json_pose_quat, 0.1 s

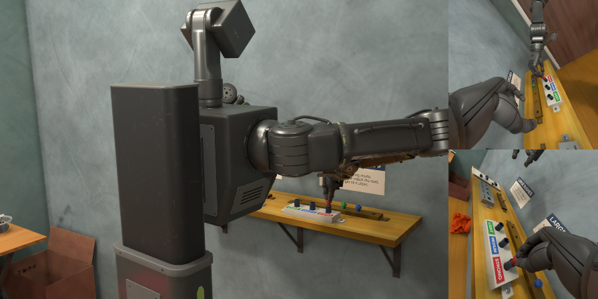R 490 -48 69, 15 16 -98, 65 73 22, 0, tips 12 33 105, 18 43 104, 3 47 106, -8 34 55, -18 33 49. L 476 179 198, 6 -13 -99, -40 91 -14, 25, tips 13 -13 104, 13 -65 106, 5 -36 63, -8 -33 55, -18 -33 50. Camera -734 -759 504, 72 66 -20, 67 -74 -3
{"right": {"position": [0.490, -0.048, 0.069], "rotation": [0.042, 0.352, 0.929, 0.103], "gripper": 0.000, "thumb": [0.012, 0.033, 0.105], "index": [0.018, 0.043, 0.104], "middle": [0.003, 0.047, 0.106], "ring": [-0.008, 0.034, 0.055], "little": [-0.018, 0.033, 0.049]}, "left": {"position": [0.476, 0.179, 0.198], "rotation": [0.015, -0.204, 0.976, -0.071], "gripper": 0.025, "thumb": [0.013, -0.013, 0.104], "index": [0.013, -0.065, 0.106], "middle": [0.005, -0.036, 0.063], "ring": [-0.008, -0.033, 0.055], "little": [-0.018, -0.033, 0.050]}}

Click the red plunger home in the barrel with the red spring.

{"right": {"position": [0.490, -0.048, 0.067], "rotation": [0.041, 0.352, 0.930, 0.101], "thumb": [0.012, 0.034, 0.104], "index": [0.018, 0.042, 0.104], "middle": [0.004, 0.044, 0.106]}, "left": {"position": [0.476, 0.179, 0.199], "rotation": [0.015, -0.204, 0.976, -0.070]}}
